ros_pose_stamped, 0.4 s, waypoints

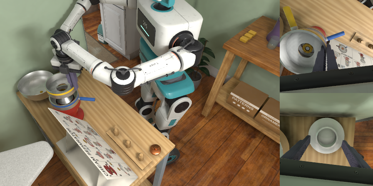R 532 -343 77, 4 -17 -98, -97 -25 0, 100. L 524 45 260, 0 0 -100, -83 56 0, 5. Base. Camera 512 805 1001, -27 -61 -74, -93 37 3
right_pose: {position: {x: 0.5323, y: -0.3435, z: 0.0774}, orientation: {x: 0.786, y: -0.612, z: 0.069, w: 0.054}}
right_gripper: {position: 0.0995}
left_pose: {position: {x: 0.5241, y: 0.0452, z: 0.2604}, orientation: {x: -0.472, y: 0.882, z: 0.001, w: 0.000}}
left_gripper: {position: 0.0048}
base: {forward: 0.0000, left: 0.0000, turn_left: 0.000}

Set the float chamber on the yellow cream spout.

right_pose: {position: {x: 0.5323, y: -0.3434, z: 0.0778}, orientation: {x: 0.784, y: -0.615, z: 0.066, w: 0.051}}
left_pose: {position: {x: 0.5269, y: 0.0408, z: 0.2538}, orientation: {x: -0.510, y: 0.860, z: -0.003, w: 0.001}}
left_gripper: {position: 0.0000}
